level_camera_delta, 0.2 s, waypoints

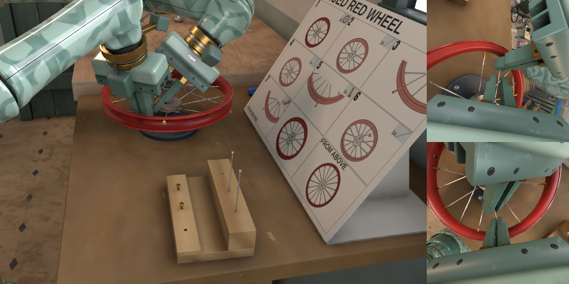R -110 331 668, 12 94 32, 94 0 -35, 3. L -98 327 702, -64 73 -24, -77 -62 14, 10. Base. Camera 406, 2 50 87, 100 -3 0

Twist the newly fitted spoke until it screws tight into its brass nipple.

R500500500500499500497 L500499500504498507500 B500500500
